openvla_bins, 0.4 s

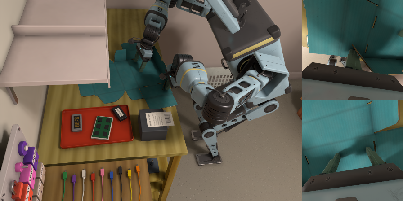R -70 -198 1403, -34 69 63, -34 -72 60, 80. L 83 -70 1299, -28 49 82, -28 -86 42, 0. Base. Camera 936, 9 -66 -74

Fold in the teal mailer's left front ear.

128 128 128 128 128 128 186 101 112 138 154 143 119 0 128 128 128
